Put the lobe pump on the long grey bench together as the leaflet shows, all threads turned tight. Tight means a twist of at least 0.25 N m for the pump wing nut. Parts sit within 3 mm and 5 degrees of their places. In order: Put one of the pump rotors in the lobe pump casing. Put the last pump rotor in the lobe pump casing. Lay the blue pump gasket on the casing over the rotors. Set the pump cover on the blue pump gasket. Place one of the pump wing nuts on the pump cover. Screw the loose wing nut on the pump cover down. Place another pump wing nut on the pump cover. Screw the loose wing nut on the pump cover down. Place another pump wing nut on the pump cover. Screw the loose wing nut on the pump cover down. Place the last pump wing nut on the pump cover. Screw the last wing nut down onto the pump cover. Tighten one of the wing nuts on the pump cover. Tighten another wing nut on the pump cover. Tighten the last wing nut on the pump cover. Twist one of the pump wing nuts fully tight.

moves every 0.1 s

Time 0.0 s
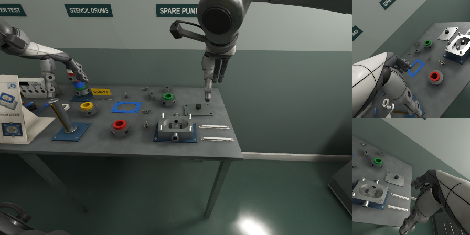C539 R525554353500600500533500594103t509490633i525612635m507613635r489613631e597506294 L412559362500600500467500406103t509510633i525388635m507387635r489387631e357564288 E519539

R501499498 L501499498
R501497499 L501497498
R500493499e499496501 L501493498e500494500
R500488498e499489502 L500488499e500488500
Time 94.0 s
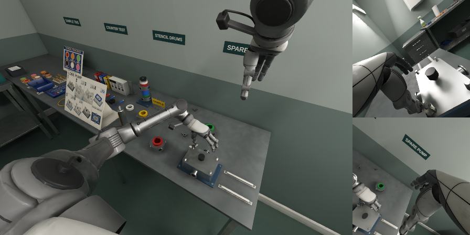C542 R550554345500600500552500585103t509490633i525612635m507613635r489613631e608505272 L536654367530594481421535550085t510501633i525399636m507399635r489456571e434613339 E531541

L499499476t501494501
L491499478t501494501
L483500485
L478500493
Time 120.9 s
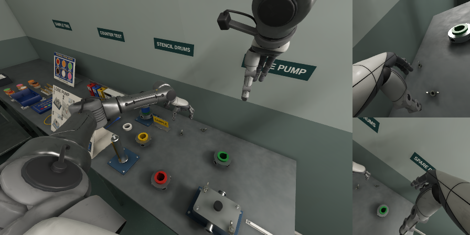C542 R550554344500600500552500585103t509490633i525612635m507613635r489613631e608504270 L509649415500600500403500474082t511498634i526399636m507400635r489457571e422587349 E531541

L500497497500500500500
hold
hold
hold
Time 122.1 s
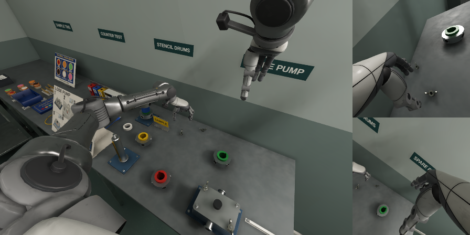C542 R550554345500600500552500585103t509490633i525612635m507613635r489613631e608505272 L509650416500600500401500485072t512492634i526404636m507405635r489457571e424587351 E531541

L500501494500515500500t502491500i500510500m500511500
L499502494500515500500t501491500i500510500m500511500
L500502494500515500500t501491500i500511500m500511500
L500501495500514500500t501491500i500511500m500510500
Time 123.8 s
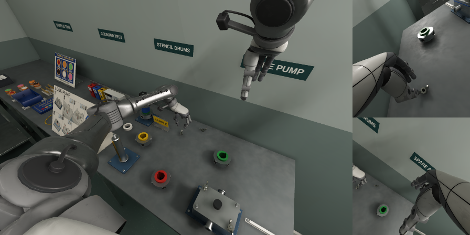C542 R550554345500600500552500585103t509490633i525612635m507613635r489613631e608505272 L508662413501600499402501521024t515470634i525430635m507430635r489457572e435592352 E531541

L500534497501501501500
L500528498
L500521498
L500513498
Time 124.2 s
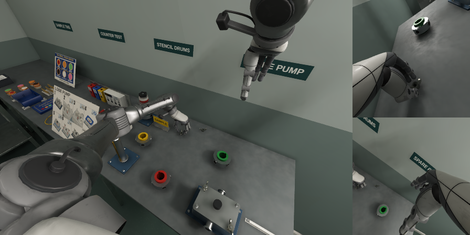C542 R550554345500600500552500585103t509490633i525612635m507613635r489613631e608505272 L508674413500600500403500522024t515470634i525430635m507430635r489457572e441598351 E531541

hold
hold
hold
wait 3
L500497498
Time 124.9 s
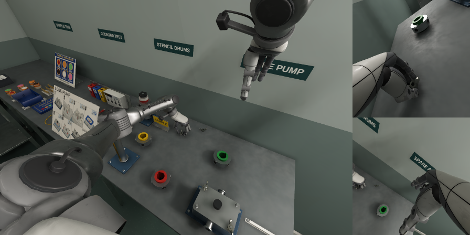C542 R550554345500600500552500585103t509490633i525612635m507613635r489613631e608505272 L508677413500600500402500522024t515470634i525430635m507430635r489457572e442598350 E531541

hold
hold
hold
Lt500497500i500503500m500504500
Lt501495500i500504500m500505500
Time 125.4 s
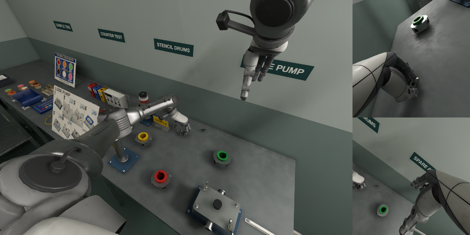C542 R550554345500600500552500585103t509490633i525612635m507613635r489613631e608505272 L508677413500600500402500522020t515468634i525431635m507432635r489457572e442598350 E531541

Li500504500m500505500
Lt501496500i500505500m500505500
Lt501496500i500505500m500505500
Lt500501500i500503500m500500499
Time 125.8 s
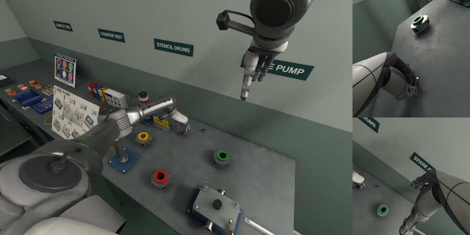C542 R550554345500600500552500585103t509490633i525612635m507613635r489613631e608505272 L508676413500600500402500522013t516466635i526436636m507436636r489457572e442598350 E531541

Lt501492498i499502499m500503498r500500499
Lt502483494i499505497m499507496r500500497
Lt502477492i498509496m499510496
Lt502480493r500500497
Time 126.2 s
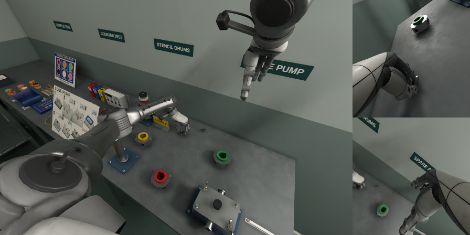C542 R550554345500600500552500585103t509490633i525612635m507613635r489613631e608505272 L508677413500600500402500522010t516463633i525435635m506437635r489457569e442598350 E531541

Lt501482493i498511496r500500497
Lt501482493r500500497
Lt501482493r500500497
Lt501482494r500499497
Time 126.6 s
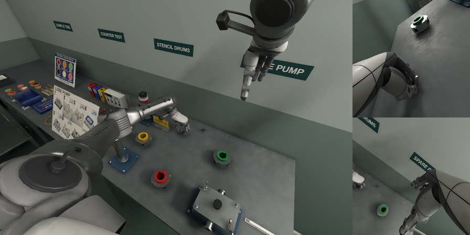C542 R550554345500600500552500585103t509490633i525612635m507613635r489613631e608505272 L508677413500600500402500522010t516463633i525435635m506437635r489456565e442598350 E531541

Lt501482494r500499497
L500490498t501482494r500499497e500493503
L500475498t501482493
L504462495500499500500t501481493r500499498
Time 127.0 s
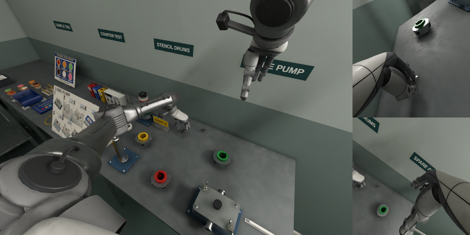C542 R550554345500600500552500585103t509490633i525612635m507613635r489613631e608505272 L508670413500600500402500522010t516463633i525435635m506437635r489455562e439596351 E531541

L511457487500498500500t501481493
L520458479500496500500t501482493r500498499
L527462473500495499500t500482493
L531467468499494499500t500482494
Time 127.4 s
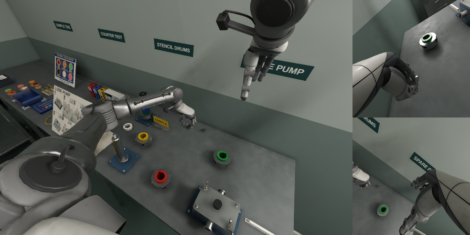C542 R550554345500600500552500585103t509490633i525612635m507613635r489613631e608505272 L517654404500600501401500516010t516463633i525435635m506437635r489453560e430591352 E531541

L532470467499493500500t500482494e496492502
L532472465500493500500t500482494
L531474463500493499500t500482494
L530477460500493499500t500481494
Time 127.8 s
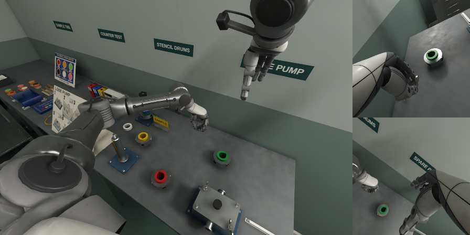C542 R550554345500600500552500585103t509490633i525612635m507613635r489613631e608505272 L530642390500600501400500505010t516463634i525435635m506437635r489453560e428588352 E531541

L530480459499493500500t500481494
L530483457499492500500t500481493
L528487455500492500500t500481493
L526491453500492500500t500482493
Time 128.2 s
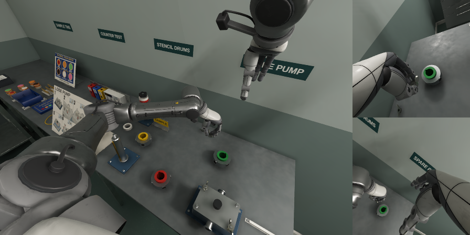C542 R550554346500600500552500585103t509490633i525612635m507613635r489613631e607505273 L542636372499600501400499494010t516463634i525435635m506437635r489453560e431591352 E531541

L525493451500491499500t500482493
L523494450500491499500t500482493
L520495449500491500500t499482493
L518497448499491500500t499482494
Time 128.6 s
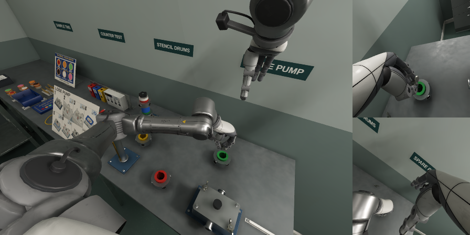C542 R550554346500600500552500585103t509490633i525612635m507613635r489613631e607505273 L552634351500600501402500481010t516463633i525435635m506437635r489453560e439599350 E531541

L517500448499492500500t499482494
L514504448500492500500t499482494
L511509448500491501500t499482494
L509515448500491500500t499481494
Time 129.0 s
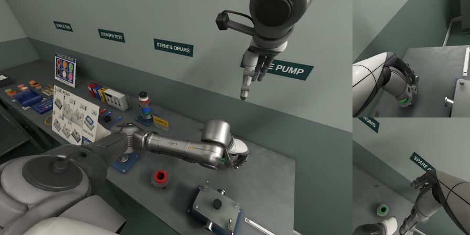C542 R550554346500600500552500585103t509490633i525612635m507613635r489613631e607505273 L557637330500600500405500468010t516463634i525435635m506438635r489453560e450611344 E531541

L506520449500492500500t499481494
L504524451500492500500t499481493
L502526455500492501500t499481493
L501524461500493501500t499481493
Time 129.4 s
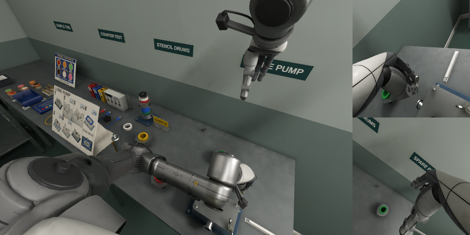C542 R550554346500600500552500585103t509490633i525612635m507613635r489613631e607505273 L558647310500600500410500457010t516463634i525435635m506437635r489453560e458624332 E531541

L500520468500495500500t499482493
L499514479500497500500t498482493
L499506490t498482493
Lt498482494m500508497
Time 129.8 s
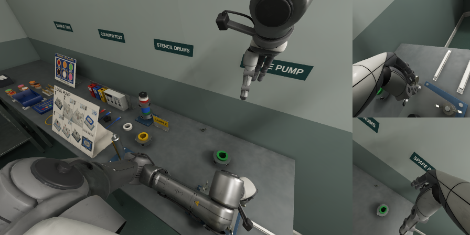C542 R550554346500600500552500585103t509490633i525612635m507613635r489613631e607505273 L558652303500600500412500453010t516463633i525435635m506437635r489453560e460631324 E531541

Lt498482494
Lt498482493
Lt498481493
Lt498481493
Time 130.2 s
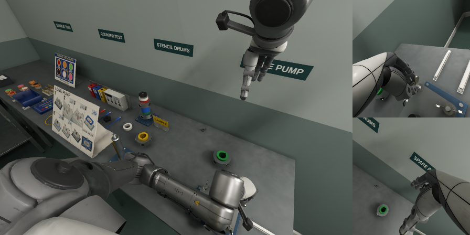C542 R550554346500600500552500585103t509490633i525612635m507613635r489613631e607505273 L558652303500600500412500453010t516463633i525435635m507437635r489453560e460630324 E531541

L499500500t498482493
L499501500t498482493
Lt498482493
Lt498482494
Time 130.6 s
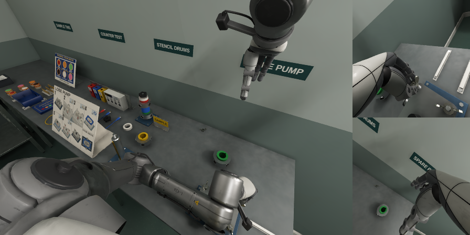C542 R550554346500600500552500585103t509490633i525612635m507613635r489613631e607505273 L558652303500600500412500453010t516463633i525435635m507437635r489453560e459631324 E531541

L500499499t498482494
Lt498482494
L500500499t498482493
L500502499t497482493e500498502
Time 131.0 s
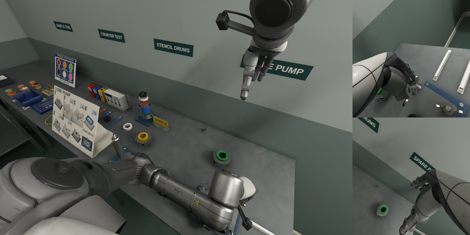C542 R550554346500600500552500585103t509490633i525612635m507613635r489613631e607505273 L558653303500600500412500453010t516463633i525435635m507437635r489453560e459631324 E531541

L500503499t497482493e499498502
L500503499t497482494e499499501
L500504499t497482494e498501500
L500505499t497482494e498501499
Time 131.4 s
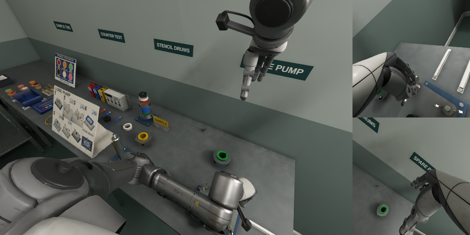C542 R550554346500600500552500585103t509490633i525612635m507613635r489613631e607505273 L558655303499600500412500453010t516463633i525435635m507437635r489453560e459630324 E531541

L500505499t497482494e498501499
L499505499t497482494e498501499
L499505499t497482493e498501500
L500505499t497482493e498500500
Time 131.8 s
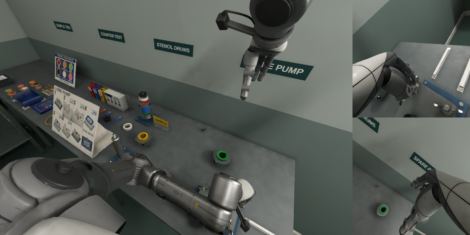C542 R550554346500600500552500585103t509490633i525612635m507613635r489613631e607505273 L558657303499600500412500453010t516463633i525435635m507437635r489453560e458631324 E531541

Lt497482493
Lt497482494
Lt497481494
Lt497481494
L499499499500502500500t497481494
L500500499500514500500t497481493
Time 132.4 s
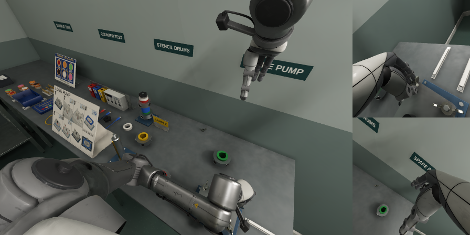C542 R550554346500600500552500585103t509490633i525612635m507613635r489613631e607505273 L558658303500600500411500454010t516463634i525435635m507438635r489453560e457631324 E531541

L500500499500528500500t497482493
L500500499500535500500t497481493
L500500499500537500500t496481493e492461539
L500500499499537500500t496481494
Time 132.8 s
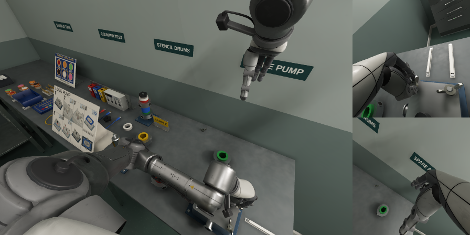C542 R550554346500600500552500585103t509490633i525612635m507613635r489613631e608505273 L559658303500600501400500498010t516463634i525436635m507438635r489453560e454619337 E531541

L500499499499534500500t496481494
L500499499499521499500t496481493
Lt496481493
Lt496481493
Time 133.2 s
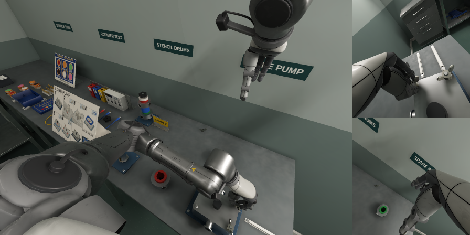C542 R550554346500600500552500585103t509490633i525612635m507613635r489613631e607505273 L559658303501600500404500530010t516463634i525436635m507438635r489453560e454608345 E531541

Lt496481493m500507497
L500500499t496481493
Lt496481493
L500500499500501501500t496481493
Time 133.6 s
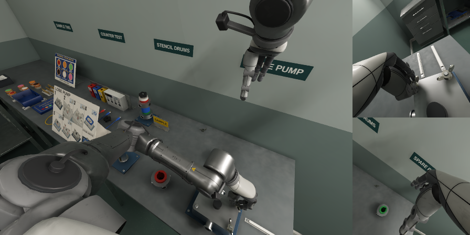C542 R550554346500600500552500585103t509490633i525612635m507613635r489613631e607505273 L559658304501600500404501529010t516463634i525436635m507438635r489453560e454608346 E531541

L500501498t496481493
Lt496481493
Lt496481493
Lt496481493
Lt496481493
L499500499500500499500t497490497i499505499m500503499
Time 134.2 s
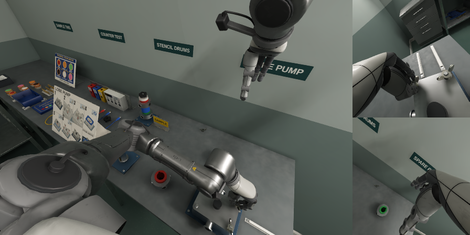C542 R550554346500600500552500585103t509490633i525612635m507613635r489613631e607505273 L559658303500600500405500530010t516464634i525436635m507438635r489453560e454608346 E531541

L499499499499500496500t500499500i500500501m500501500
L499498499498500492500t500501500i500499500m500499500
L498496498496500487500
L499495498495500483500t500500499i500499499m500499499
